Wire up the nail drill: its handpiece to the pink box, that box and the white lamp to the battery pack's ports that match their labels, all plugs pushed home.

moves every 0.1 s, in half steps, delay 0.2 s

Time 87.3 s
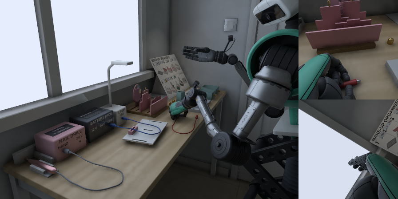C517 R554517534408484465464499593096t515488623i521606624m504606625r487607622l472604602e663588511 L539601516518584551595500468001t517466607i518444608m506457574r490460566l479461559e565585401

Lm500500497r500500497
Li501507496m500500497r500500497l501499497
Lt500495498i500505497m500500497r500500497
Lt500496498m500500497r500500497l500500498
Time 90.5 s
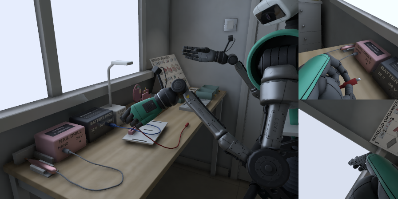C517 R554517534408484465464499593096t515488623i521606624m504606625r487607622l472604602e663588511 L476571425442567547563500578000t518465607i518445609m507455563r490457556l478458551e573582372

L413544492493478491500e438490548
L430548500493484487500e444488545
L440546505491488485500
L453548510488492481500
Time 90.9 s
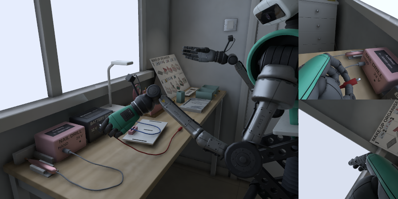C517 R554517534408484465464500593096t515488623i521606624m504606625r487607622l472604602e663588511 L457580421438571534548499588000t518465607i518445609m507455563r490457556l478458551e561580382

L459550514488496479500
L467546515490498479500
L475536512492500483500
L485522507495500488500
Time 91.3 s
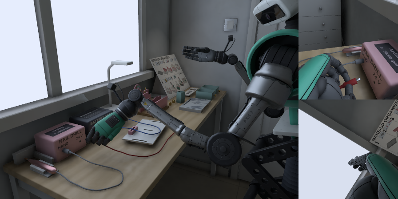C517 R554517534408484465464499593096t515488623i521606624m504606625r487607622l472604602e663588511 L447590423447581526543500590000t518465607i518445609m507455563r490457556l478458551e552576390

hold
Lt502479486i505521482m500500499r500499499l500500499
Lt501483490i504518486m500499498r500499498l500499499
Lt500487493i503514490
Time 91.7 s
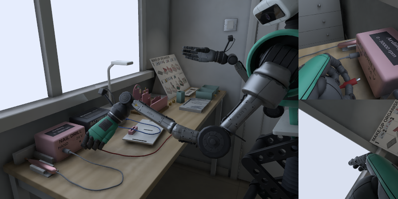C517 R554517534408484465464499593096t515488623i521606624m504606625r487607622l472604602e663588511 L445594424453585523543499590000t518465607i518445609m507455563r490457556l478458551e550575393

L500498500498500500500t500488493i503513490r500499500
L496498502496502496500m500500501
L492496505493504491500
L487496507493506485500
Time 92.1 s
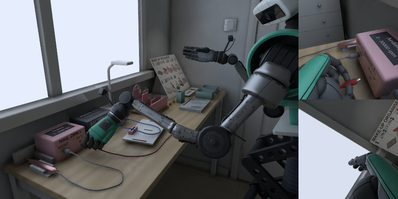C517 R554517534408484465464499593096t515488623i521606624m504606625r487607622l472604602e663588511 L445594424453585523543500590001t517465607i519445609m507454561r490456555l478457550e549575393

L485494509490508481500
L487496509490508483500
L493496507493506489500
L496496502497502494500
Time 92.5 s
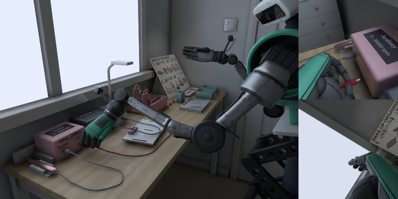C517 R554517534408484465464499593096t515488623i521606624m504606625r487607622l472604602e663588511 L442594426463591519547500588001t517465606i519445609m507454562r490456555l478457550e544570397

hold
hold
hold
L496502502498498498500
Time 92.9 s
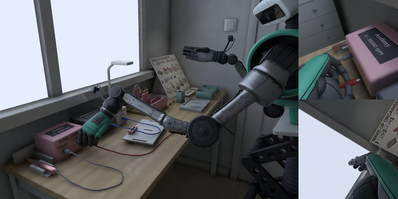C517 R554517534408484465464499593096t515488623i521606624m504606625r487607622l472604602e663588511 L442593426467593518548500588001t517465606i519445609m507454562r490456555l478457550e543569398

L492502505498498496500
L489502507498498496500
L489500507
L492498505
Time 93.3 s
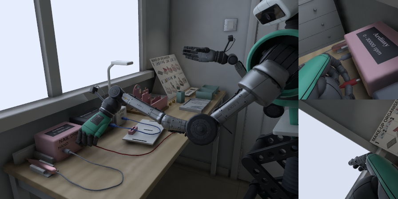C517 R554517534408484465464499593096t515488623i521606624m504606625r487607622l472604602e663588511 L441594427468593517548500588001t517465606i519445609m507454562r490456555l478457550e542568400

Lt501487494i503515490m500501501r499501500l500501501
Lt502485492i504517488
Lt502482490i504519486
Lt503480488i505521483
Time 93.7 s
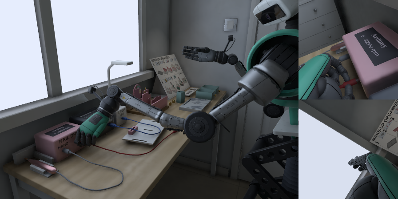C517 R554517534408484464464499593096t515488623i521606624m504606625r487607622l472604602e663588511 L440594427469594516547501588001t516465606i519445609m507455563r490457555l478458550e541567401

L502500500t504476485i506523480
L508500497500500502500t504476484i506524479
L512500495502500504500
L512498495505500506500t502479487i505522482m500500499
